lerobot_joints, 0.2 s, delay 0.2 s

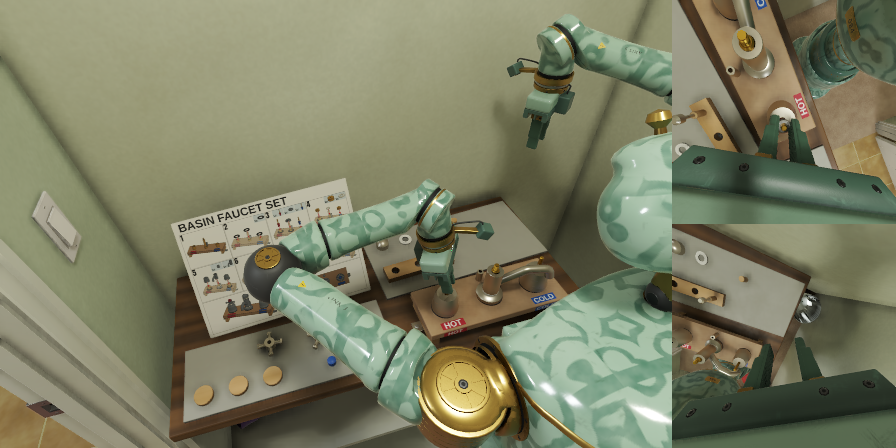R joints 124 26 -96 71 -117 128 -36, 565 -173 1140, 0 -1 -100, 59 -81 1, 32. L joints 106 44 -90 127 -104 96 -71, 359 111 988, -14 -20 -97, -82 57 0, 15. Torso joints 281. Base. Camera -97 381 1675, 71 -9 -70, -23 -97 -10
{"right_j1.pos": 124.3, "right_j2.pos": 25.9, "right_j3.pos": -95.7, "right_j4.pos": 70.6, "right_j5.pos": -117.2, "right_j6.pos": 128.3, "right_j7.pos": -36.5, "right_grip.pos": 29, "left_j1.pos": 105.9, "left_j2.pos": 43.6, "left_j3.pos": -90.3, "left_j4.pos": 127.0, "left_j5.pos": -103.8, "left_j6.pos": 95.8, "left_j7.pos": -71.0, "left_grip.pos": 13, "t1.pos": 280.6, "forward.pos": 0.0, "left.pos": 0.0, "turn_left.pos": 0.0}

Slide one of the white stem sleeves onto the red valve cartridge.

{"right_j1.pos": 124.3, "right_j2.pos": 25.9, "right_j3.pos": -95.7, "right_j4.pos": 70.6, "right_j5.pos": -117.2, "right_j6.pos": 128.3, "right_j7.pos": -36.5, "right_grip.pos": 29, "left_j1.pos": 103.7, "left_j2.pos": 43.7, "left_j3.pos": -91.8, "left_j4.pos": 127.5, "left_j5.pos": -106.2, "left_j6.pos": 93.8, "left_j7.pos": -70.1, "left_grip.pos": 9, "t1.pos": 280.6, "forward.pos": 0.0, "left.pos": 0.0, "turn_left.pos": 0.0}
